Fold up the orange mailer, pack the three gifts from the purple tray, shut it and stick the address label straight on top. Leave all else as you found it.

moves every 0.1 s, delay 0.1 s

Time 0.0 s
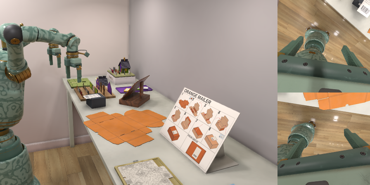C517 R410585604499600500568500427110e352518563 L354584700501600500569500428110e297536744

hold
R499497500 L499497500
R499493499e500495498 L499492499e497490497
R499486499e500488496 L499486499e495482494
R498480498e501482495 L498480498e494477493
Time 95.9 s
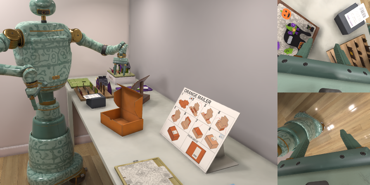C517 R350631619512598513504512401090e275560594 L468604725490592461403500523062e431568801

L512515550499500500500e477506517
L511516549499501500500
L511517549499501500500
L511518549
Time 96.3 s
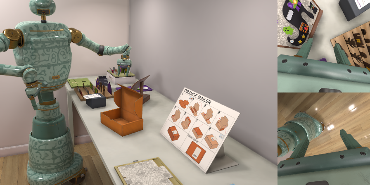C517 R350631619512598513504512401090e275560594 L474610746490591459403500524062e421569809

L510522547499500501500
L508526545
L506530543499500500500e491515496
L505532542e494516493
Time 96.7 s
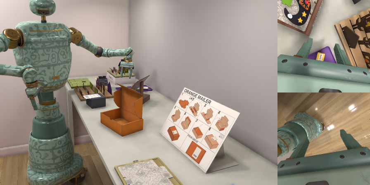C517 R350631619512598513504512401090e275560594 L478620766489590457403500525062e416573811

L505533542499500500500
L505534540499501500500
L503540530
L502542519500500500500
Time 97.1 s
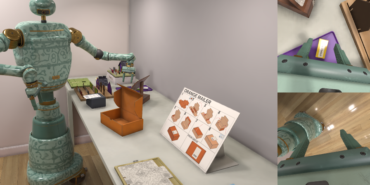C517 R350631619512598513504512401090e275560594 L481635784489589455403500525062e415578808

L500527508500500500500
L500510501
L500502499
L500501499500500500500
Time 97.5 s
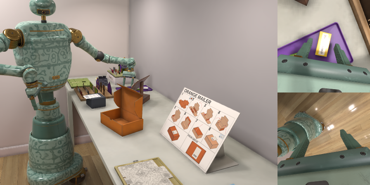C517 R350631619512598513504512401090e275560594 L481644787488588455403500526062e417581803

hold
hold
L498506498500500500497
L497512497500501500496
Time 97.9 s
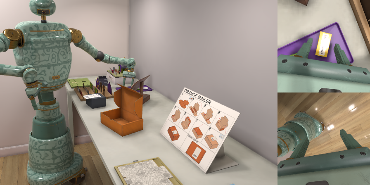C517 R350631619512598513504512401090e275560594 L481645787488588455403500526060e417581803

L498516497500501500497
L499516499
L500511500500499500497
L500506500
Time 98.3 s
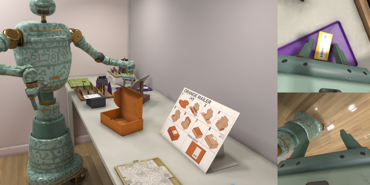C517 R350631619512598513504512401090e275560594 L481651786488588455404500526053e418583800

L500502500500500500497
hold
L500499501500500500497
hold
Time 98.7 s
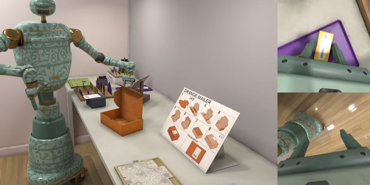C517 R350631619512598513504512401090e275560594 L481652786488588455404500526047e419584799

L500500500500500500497
hold
L500499500500500500497
hold
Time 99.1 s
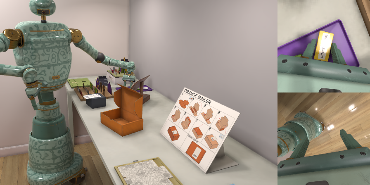C517 R350631619512598513504512401090e275560594 L481652786488588455404500526041e419584799

L499499500500500500497
L499500500
hold
L500499500
L500494500
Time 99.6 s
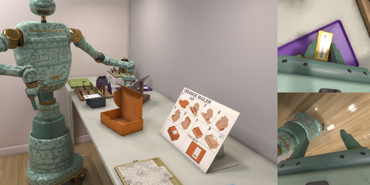C517 R350631619512598513504512401090e275560594 L481652786488588455404500526039e419584799

L500487500
L500474500
L501465500500498500500
L507474501500489500500
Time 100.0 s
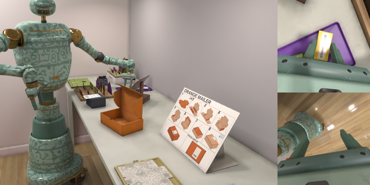C517 R350631619512598513504512401090e275560594 L481646786488588455403500526039e417582802

L513490501500479500500
L517499502500474500500
L518500502500473500500
L517499502500473500500
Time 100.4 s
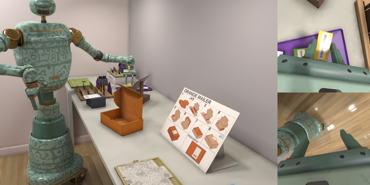C517 R350631619512598513504512401090e275560594 L486640787500589454400500500039e414581806

L517499502500474499500e492508498
L517499502500474499500
L517500502500473500500
L518500502500473500500
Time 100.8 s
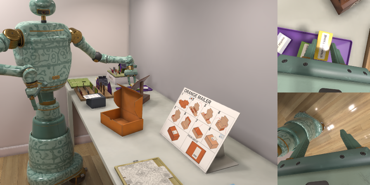C517 R350631619512598513504512401090e275560594 L493640787518588457408500461039e411583806

L517500502500474499500
L517499502500474499500
L517499502500474500500
L518499502500473500500
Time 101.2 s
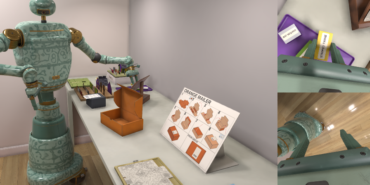C517 R350631619512598512504512401090e275560594 L501640788534588467430500428039e410585805

L517499502500473499500
L516500502500473499500e506507489
L517499502500473500500e509507485
L517500502500474500500
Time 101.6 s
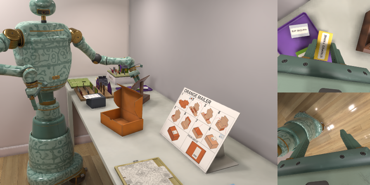C517 R350631619512598512504512401090e275560594 L509639789544588483465500407039e412587801

L516499502500475500500
L510499501500484500500
hold
hold
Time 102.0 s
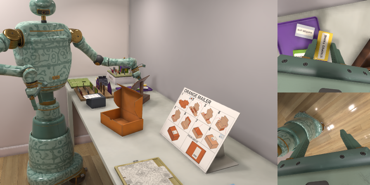C517 R350631619512598513504512401090e275560594 L515639789547588498497500400039e417588795

hold
L505503511
L510507522
L512508526
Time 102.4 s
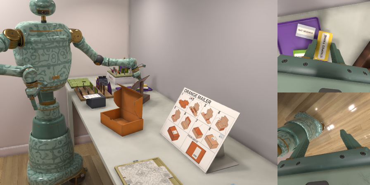C517 R350631619512598513504512401090e275560594 L516640791547589499497500400039e418588795

L512508525
L512507525
L511508524
L507509515
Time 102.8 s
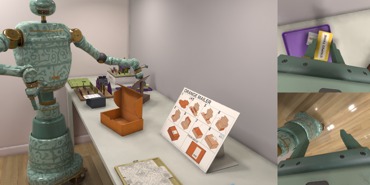C517 R350631619512598513504512401090e275560594 L521644802546589498497499400039e425583793

L502510505
L500507501
L500503500501500500532
hold
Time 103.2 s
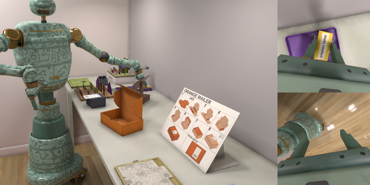C517 R350631619512598513504512401090e275560594 L523648805546589498497500400039e429580791

hold
hold
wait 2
L499501500
L499506500
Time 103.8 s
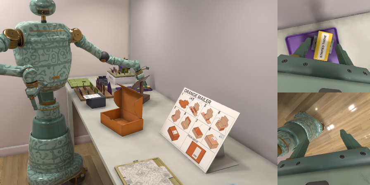C517 R350631619512598513504512401090e275560594 L523648805546589499497500400071e429580790

L500511500
L500510500
L500505501
hold
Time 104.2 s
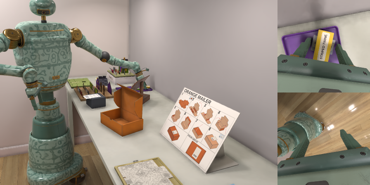C517 R350631619512598513504512401090e275560594 L523652805546589499497500400071e431580788

hold
hold
L499500500500500500497
L499500500500500500496
L500500500500500500497
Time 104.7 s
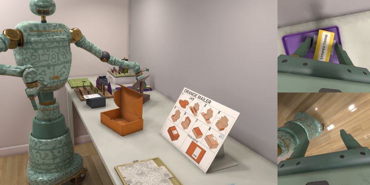C517 R350631619512598513504512401090e275560594 L523652805546589499497500400068e431579788

hold
L500499500500500499497
hold
L499500500500500500497
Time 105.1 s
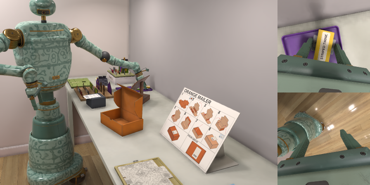C517 R350631619512598513504512401090e275560594 L523652805547588499497500400062e431580788

hold
L500497500
L500491500
L500479500
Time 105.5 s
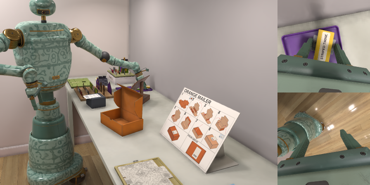C517 R350631619512598513504512401090e275560594 L523652805547588499497500400061e431580788

L499466500
L488468498499496500500
L469483494499490500500
L454496492500485500500
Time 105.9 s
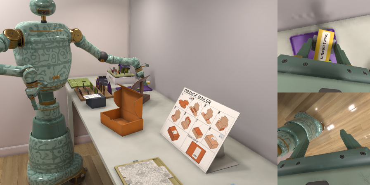C517 R350631619512598513504512401090e275560594 L521640805547588500500500400061e424582796

L448499492500483500500e449525512
L460499495500487500500
L480500498
hold
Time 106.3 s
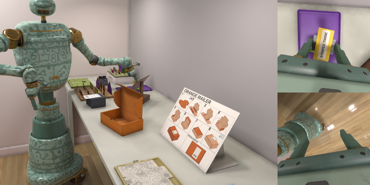C517 R350631619512598513504512401090e275560594 L503639803546588510521500402061e405591802

hold
hold
L500512501499499500500
L500522502
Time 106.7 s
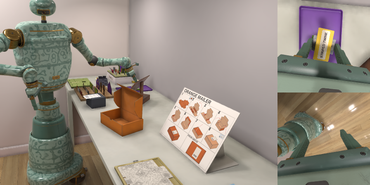C517 R350631619512598513504512401090e275560594 L501639803546588511522500402061e404591802

L500521502
L500513501
L499507500
L499503500500500500529
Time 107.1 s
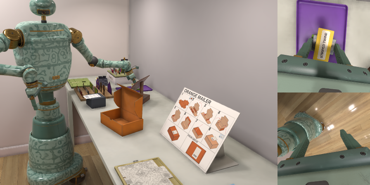C517 R350631619512598513504512401090e275560594 L502647803546588510523500403061e404593800

L500501500
hold
hold
hold
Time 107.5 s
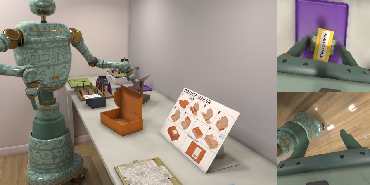C517 R350631619512598513504512401090e275560594 L502648803546588510523500403090e404593800

hold
L500501500500500501500
L499507500499500507500
L499512500497500513500
L500510500497500510500
L500505500499500504500
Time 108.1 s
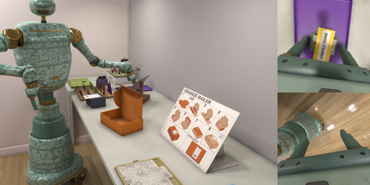C517 R350631619512598513504512401090e275560594 L501651803537593509523500403090e409591798

hold
hold
L499500501500500500497
hold
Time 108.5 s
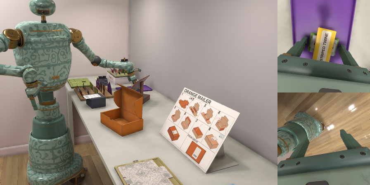C517 R350631619512598513504512401090e275560594 L501652803533594508522500403090e411591798

hold
L500499500500500500497
hold
L500500500500500500497
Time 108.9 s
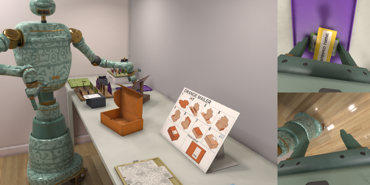C517 R350631619512598513504512401090e275560594 L501653803533594508522500403084e411591798

hold
L500500500500500500497
L500499500
L500499500500500500497
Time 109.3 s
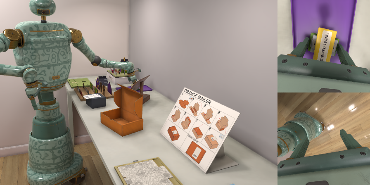C517 R350631619512598513504512401090e275560594 L501653803533594508522500403079e411591798

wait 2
L499498500
L500493500
L500487500
L500473500
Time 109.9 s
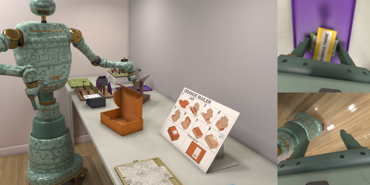C517 R350631619512598513504512401090e275560594 L501652803533594508523500403078e411590798

L498462497500501500500
L493459484500507500500
L487463470500513500500
L483468461500516500500
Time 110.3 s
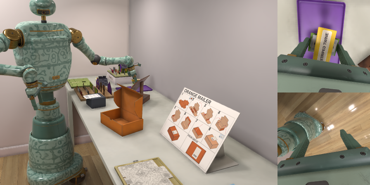C517 R350631619512598512504512401090e275560594 L500638800534594506518500402078e409589802

L481473458500516501500
L480475456499516501500
L480476456499517500500
L479475455500517500500
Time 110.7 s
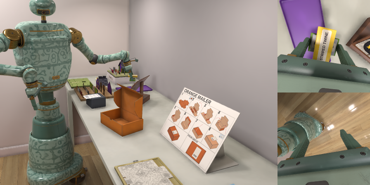C517 R350631619512598513504512401090e275560594 L492625783534594499496500400078e405588805

L479476455500516501500e505494503
L480480454499516501500e508495501
L481484452499517501500e511494500
L480490451500517501500e513495497
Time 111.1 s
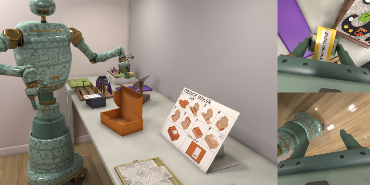C517 R350631619512598512504512401090e275560594 L483616764533594491472501404078e406586806

L480493449500517500500e515497494
L481496449499517500500e516498490
L481497449499517501500e518499487
L481496449499517501500e520500483
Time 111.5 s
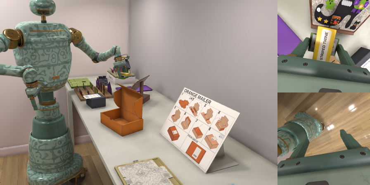C517 R350631619512598512504512401090e275560594 L474613743530594484449501414078e412585804

L481496449499516500500e521503479
L481496449499516500500e521505475
L481496448499517500500e520507470
L482496449499517500500e517508466
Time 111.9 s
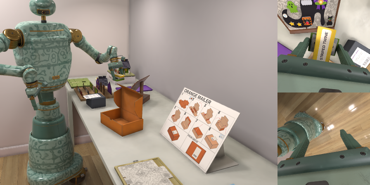C517 R350632619512598513504512401090e275560594 L466611722525594477430501428078e421585795

L481496449499517500500e515509462
L481496449499516501500e513508459
L482496452499515501500e511507460
L489497471499510500500
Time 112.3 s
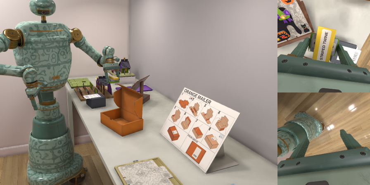C517 R350631619512598512504512401090e275560594 L457610700518594471415500448078e427589779

L496498490
hold
hold
hold
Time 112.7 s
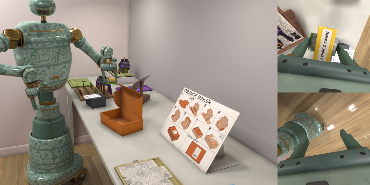C517 R350631619512598513504512401090e275560594 L455609693515594469411500455078e429590772

hold
B500499501
B502496505
B504490510
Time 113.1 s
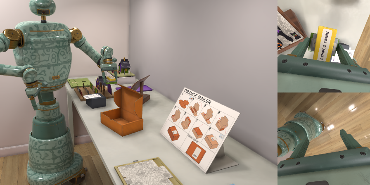C517 R350631619512598513504512401090e275560594 L455609693515594469411500455078e429590772

B507484516
B509479521
B511475527
B513470532
